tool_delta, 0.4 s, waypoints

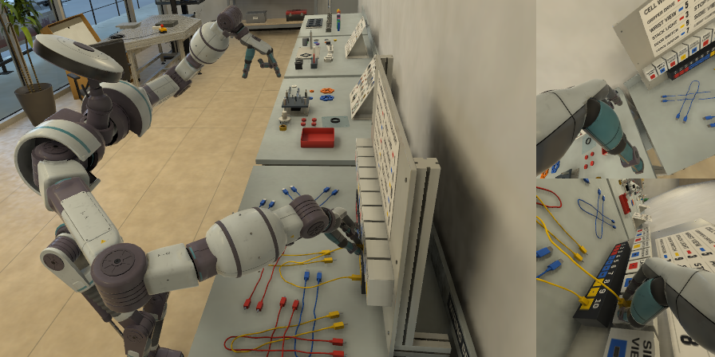R 201 793 960, 63 78 -7, 19 -7 98, 10, tips 22 37 153, 23 78 155, 9 56 81. L -60 519 1754, 0 100 0, -99 0 14, 85, tips 21 14 152, 22 -129 153, 8 -54 93. Base. Camera 1830, -3 50 86, 100 6 0

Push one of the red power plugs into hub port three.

R500498486500500500501t500500500i499500500m500499508 L500501500500500500499t500500500i500500500m500500500 B500500500
